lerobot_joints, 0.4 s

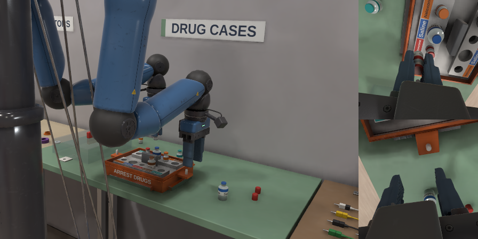R joints 0 -19 126 1 -108 -95, 313 -214 99, 0 1 -100, 100 10 0, 48. L joints -37 5 108 0 -113 -48, 383 -11 127, 1 0 -100, -100 -10 -1, 15. Torso joints 752. Base. Camera -490 -747 449, 78 58 -23, 60 -80 5
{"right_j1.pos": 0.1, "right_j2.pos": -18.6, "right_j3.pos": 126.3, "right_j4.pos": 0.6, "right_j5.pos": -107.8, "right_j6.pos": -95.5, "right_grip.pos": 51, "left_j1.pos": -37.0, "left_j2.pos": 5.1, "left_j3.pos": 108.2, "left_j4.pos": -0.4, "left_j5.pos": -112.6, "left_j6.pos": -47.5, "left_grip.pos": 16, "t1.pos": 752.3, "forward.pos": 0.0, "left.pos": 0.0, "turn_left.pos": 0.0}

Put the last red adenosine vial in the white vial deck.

{"right_j1.pos": 17.5, "right_j2.pos": -14.4, "right_j3.pos": 119.5, "right_j4.pos": 0.0, "right_j5.pos": -105.1, "right_j6.pos": -113.1, "right_grip.pos": 51, "left_j1.pos": -49.9, "left_j2.pos": -2.6, "left_j3.pos": 112.5, "left_j4.pos": -0.1, "left_j5.pos": -109.4, "left_j6.pos": -34.6, "left_grip.pos": 10, "t1.pos": 752.3, "forward.pos": 0.0, "left.pos": 0.1, "turn_left.pos": 0.0}
